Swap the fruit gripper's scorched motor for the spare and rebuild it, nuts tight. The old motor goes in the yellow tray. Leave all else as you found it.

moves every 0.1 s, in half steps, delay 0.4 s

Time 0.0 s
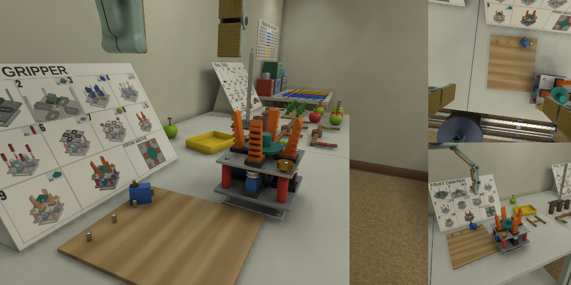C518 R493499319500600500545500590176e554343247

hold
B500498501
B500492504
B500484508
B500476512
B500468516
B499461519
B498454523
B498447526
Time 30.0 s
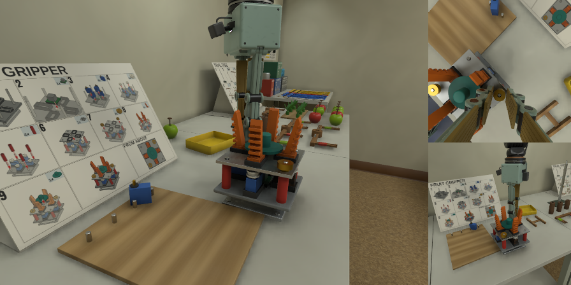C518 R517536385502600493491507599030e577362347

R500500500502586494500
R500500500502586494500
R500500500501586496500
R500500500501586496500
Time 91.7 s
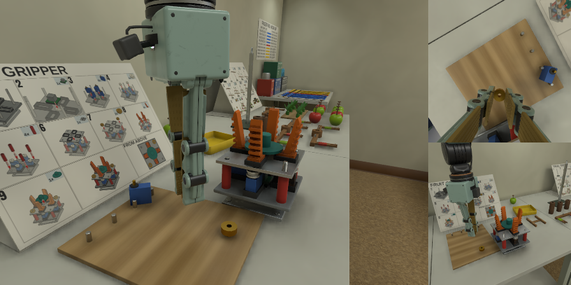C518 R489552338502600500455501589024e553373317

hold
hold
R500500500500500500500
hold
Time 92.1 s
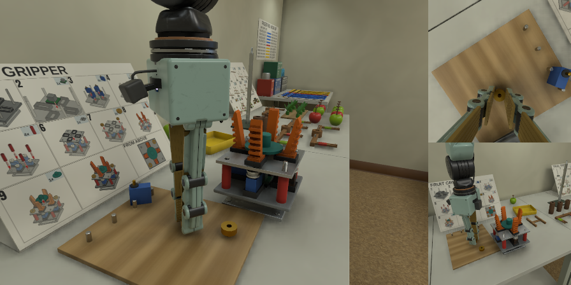C518 R489560338500600500455500589024e551377318

hold
hold
R499500502500500500540
R500502500500500500540
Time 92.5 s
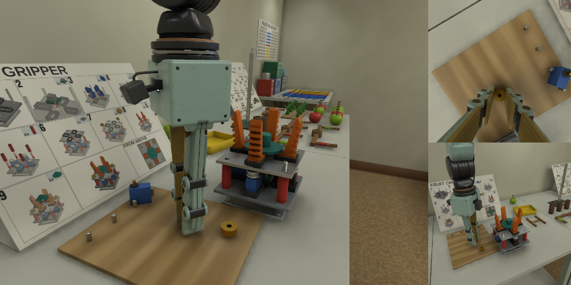C518 R489560338500600500455500589024e551377318

R500502500500500500540
R500502500500498500540
R500502500500498500540
R500500500500500500540
R500500500500502500540
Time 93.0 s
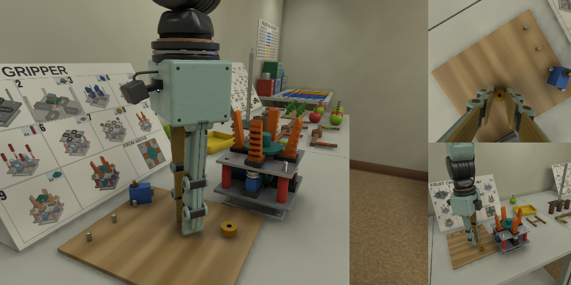C518 R489560338500600500455500589037e551377318

R500500500500500500540
R500500500500500500540
R500500500500500500540
R500500500500500500528
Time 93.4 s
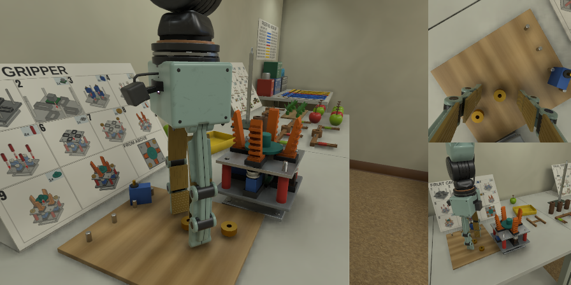C518 R489560338500600500455500589094e551377318

hold
hold
hold
R500498500
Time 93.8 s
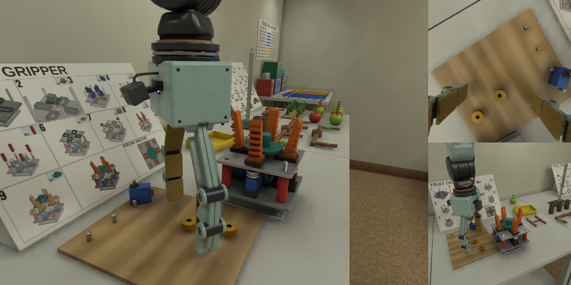C518 R489560338500600500455500589152e551377318

R500488500
R500472500
R500444500
R502418501498502499500
R506398505498514499500
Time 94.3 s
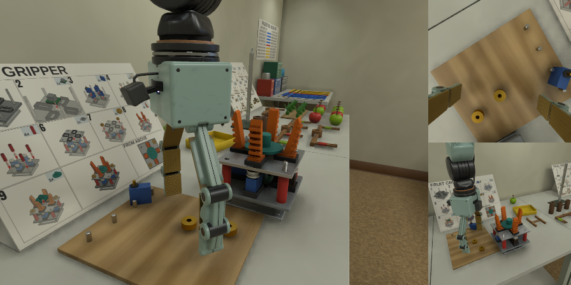C518 R489560338500600500455500589158e551377318

R512390510498528499500
R523390519500540497500
R534394527500546497500
R546404539500548497500
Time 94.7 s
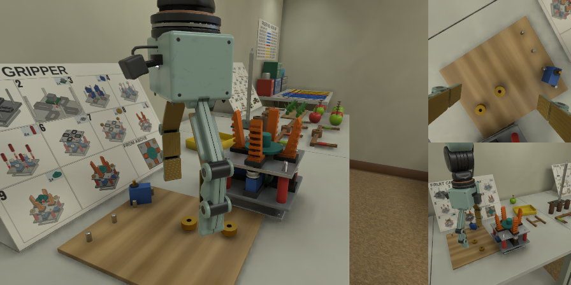C518 R489547339499600500456500590158e558366316

R557412548500548497500
R569430558498548496500
R578450565498548496500
R586476572500550497500
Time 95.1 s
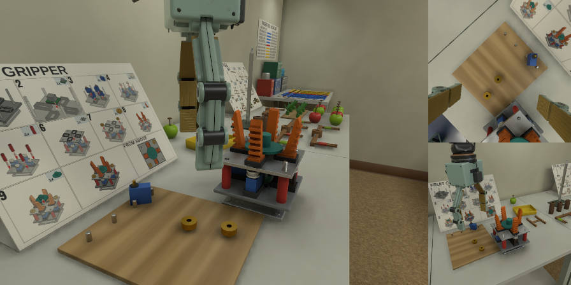C518 R494525343499600500483499599158e571351316

R589500571500548497500
R575534560500540497500
R555564547501530496500
R528596525501518496500
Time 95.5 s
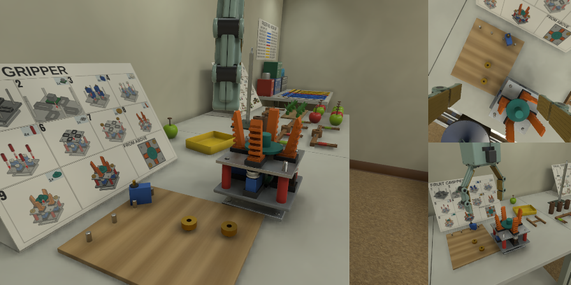C518 R509512355499600500518500598158e585341322

R512608510
R503606500
R500590497
R500562500
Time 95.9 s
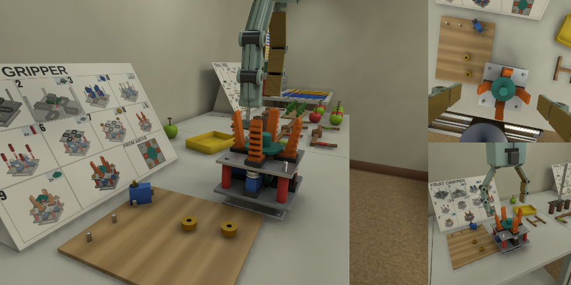C518 R522520366499600499543501590158e586345331

R500538500
R500516500
hold
hold
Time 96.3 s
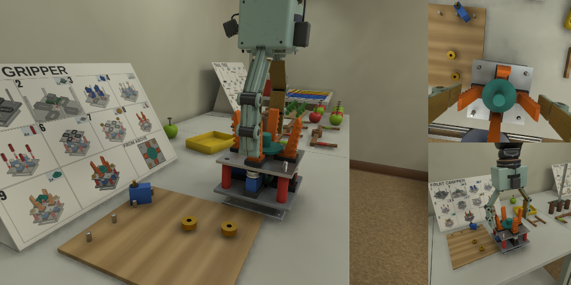C518 R523540367501600499544501590158e576356336

R500500500500500500476
hold
hold
hold
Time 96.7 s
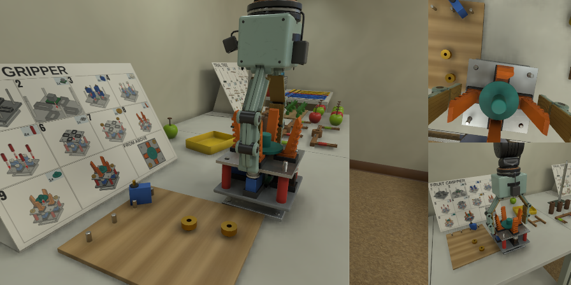C518 R523543367500600500544500590158e575357337

hold
hold
hold
R500492500
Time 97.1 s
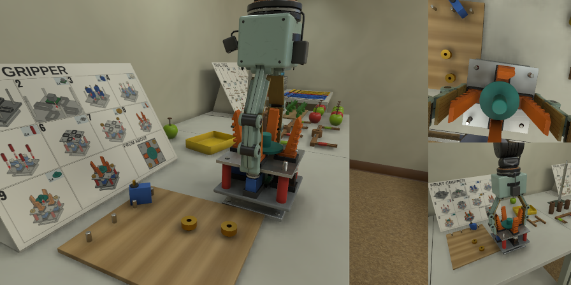C518 R523543367500600500544500590139e575357337

R500480500
R502466501
R501460506
R502462527
R505472555
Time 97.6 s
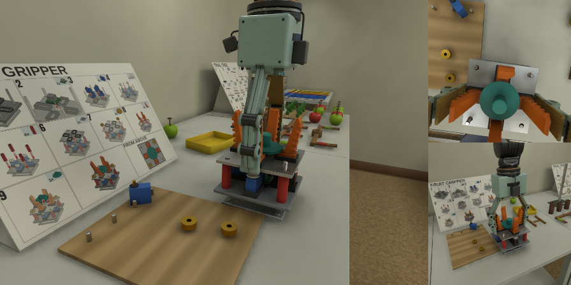C518 R523543367500600500544500590139e576356336

R507482585
R508490602
R509494610
R511498611
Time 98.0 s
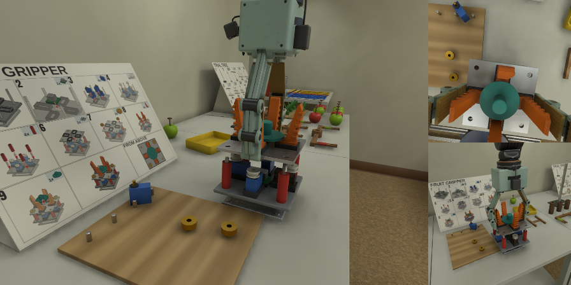C518 R523536370500600500544500590139e580353337

R511502611
R509508610
R509516610
R509524607
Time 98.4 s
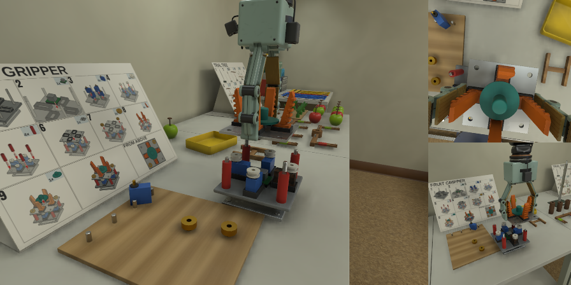C518 R525534391501600498544502590139e583358350

R508542599
R507560587
R505580568506500502500
R503590544
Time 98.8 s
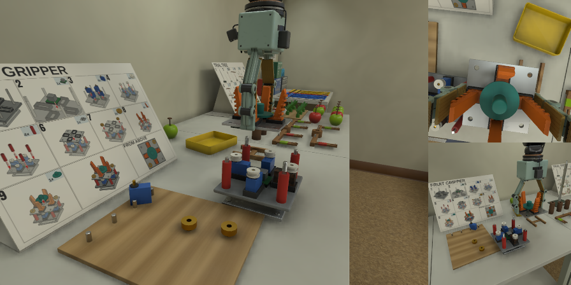C518 R527537413501600498544502590139e585367364

R501582521
R501564508
R500538500
R500522497
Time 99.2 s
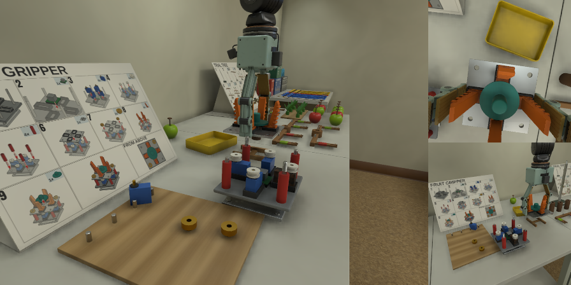C518 R528550430501600498544502590139e583381375

hold
R501502498
R500500500
hold
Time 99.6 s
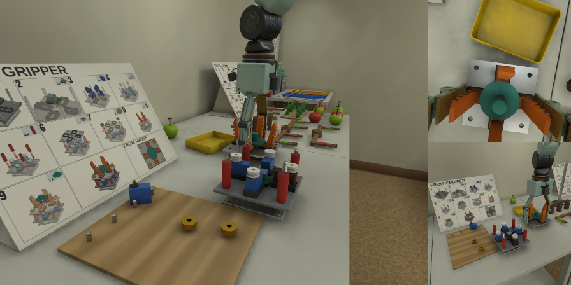C518 R528563432500600500544500590139e581388378

R500502500500500500519
hold
hold
hold
hold
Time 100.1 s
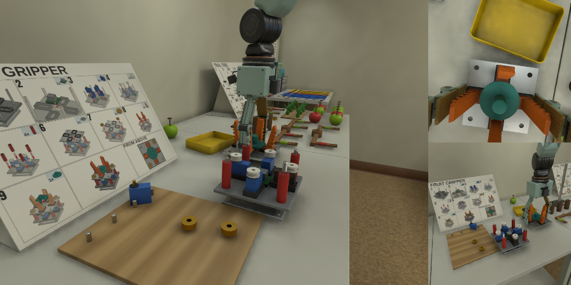C518 R528563432500600500544500590139e581388378

hold
hold
R500488500
R500472500
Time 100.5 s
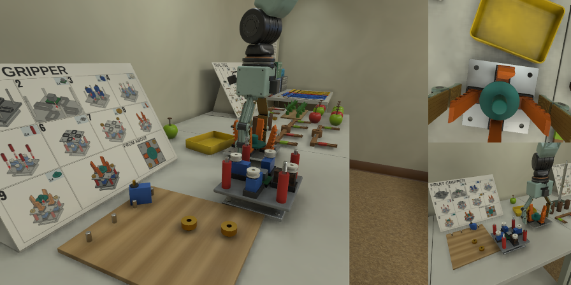C518 R528563432500600500544500590158e581388378

R500442500
R500418500
R500396500
R500394497
R498410480
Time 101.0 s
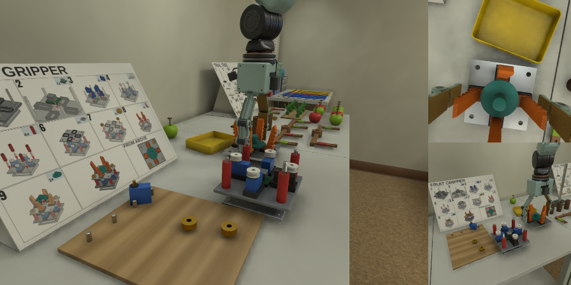C518 R528558432500600500544500590158e582384376

R495430455
R493450423
R490464400
R492476386
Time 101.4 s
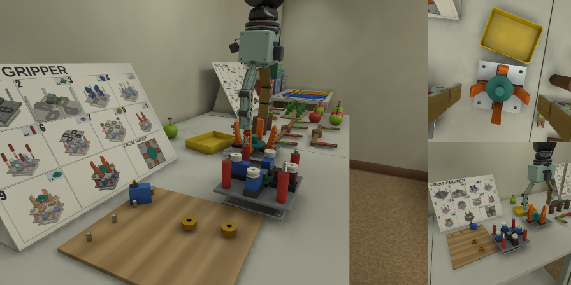C518 R528537431499600501544500590158e588370370

R490482382
R490484382
R490486384
R491488390
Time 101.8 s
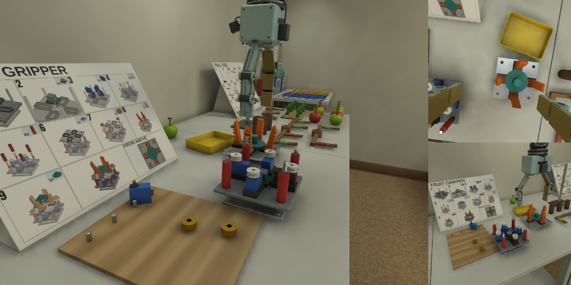C518 R526529412499600501544499590158e588359357

R492490398
R494494424
R496496451
R497498478
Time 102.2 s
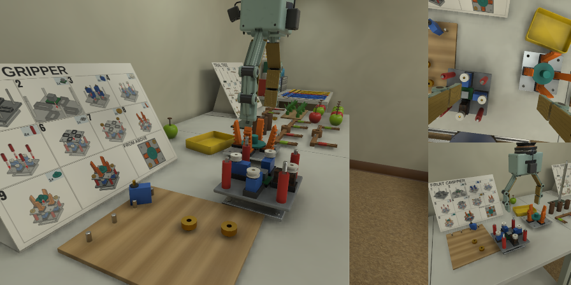C518 R525526388499600502544499590158e586351343

hold
R500502500
hold
R501502498500498500460
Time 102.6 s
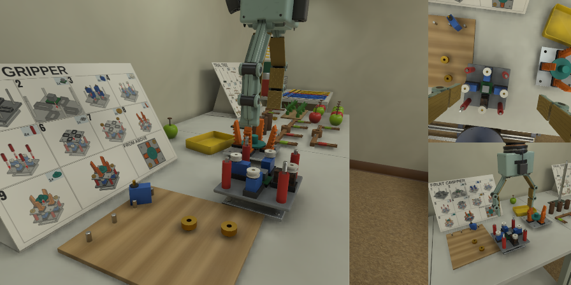C518 R524525376500600501544499590158e585347336

R505506494500484500460
R512512484500466500460
R516518477500442500460
R520520472500424500460
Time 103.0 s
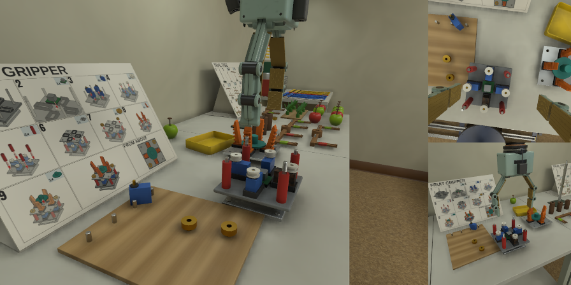C518 R524525376500600500544500590158e585348337

R521522471500416500460
R522524469500412500460
R522524469498412499460
R521524471498414499460
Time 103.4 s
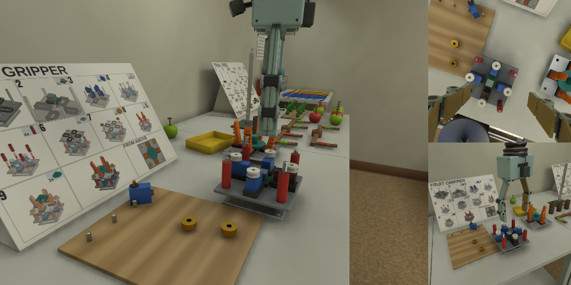C518 R527528372500600500507500600110e585348336

R521524473498414499467
R521526473500414500500
R520530475500430500500
R515532478500452500500
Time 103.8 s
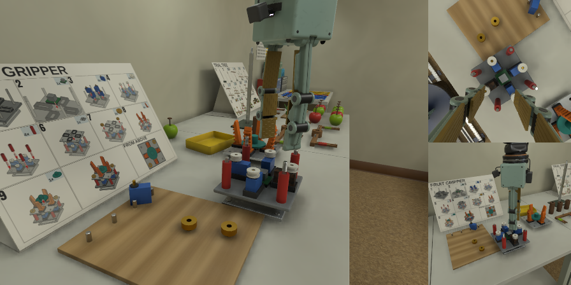C518 R531534366500600500447500585052e583348334

R508530486498474499500
R505526494498490499500
R501518498
hold
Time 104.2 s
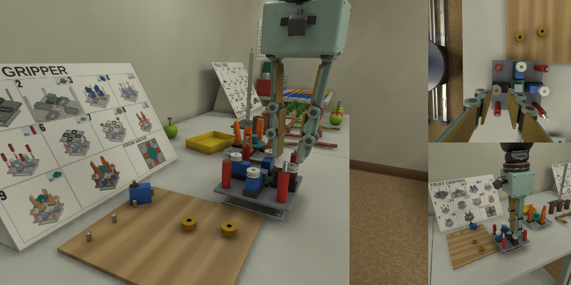C518 R535540361500600501413499548033e581350334

hold
hold
R500500500500500500466
hold
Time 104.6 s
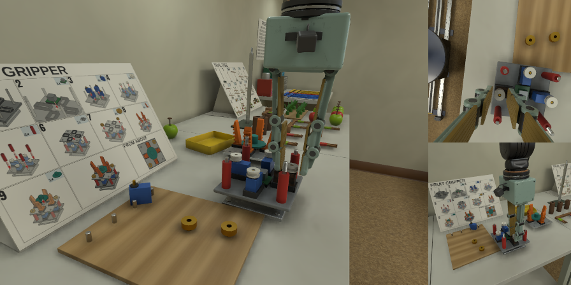C518 R536543360500600500410500544033e579352335

hold
hold
hold
hold
hold
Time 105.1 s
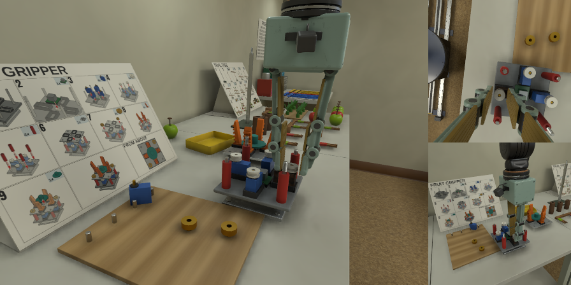C518 R536543360500600500410500544024e579352335

R500490500
R500478500
R490460500500504500500
R474444497500512500500
R444442493498522499500
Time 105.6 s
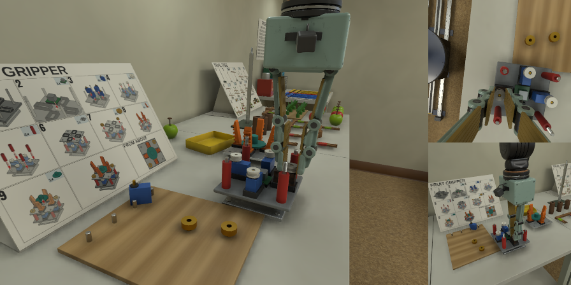C518 R536543360500600500410500544022e579352335

R412448491498528499500
R389472491498530499500
R383492489500530500500
R383512489500532503500
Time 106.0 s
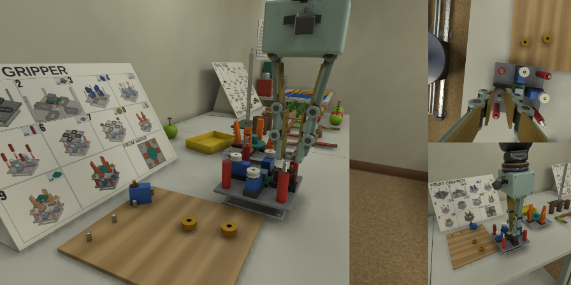C518 R532534360500600500413499549022e583346330

R385530490502532504500
R394550492501532506500
R405570491501532506500
R428590494501528506500
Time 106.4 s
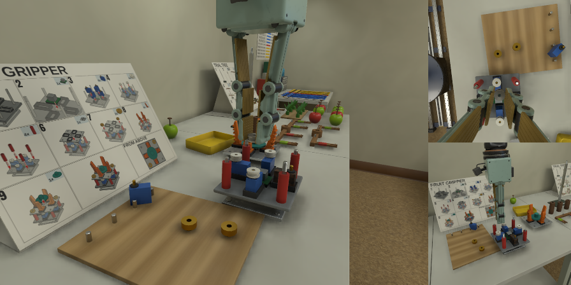C518 R511529358502600500426502567022e573353326

R453604495502520507500
R476602498502512507500
R490586500
R499560502
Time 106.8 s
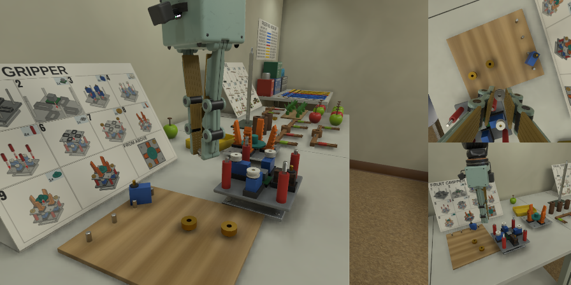C518 R490539356503600499443502582022e559369326

R502538501
R502518501
hold
hold
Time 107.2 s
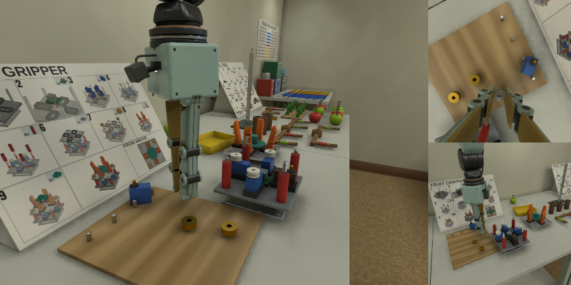C518 R485558355501600500449501586022e552381328

hold
hold
R501502498500500500510
R501502498500500500507
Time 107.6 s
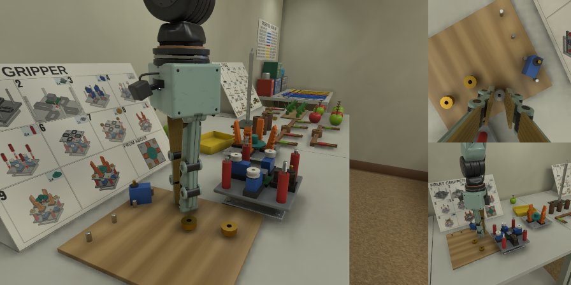C518 R485561355500600500449500586022e551382328

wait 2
R499498502
R499486502
R500464500
R503434500500502500500
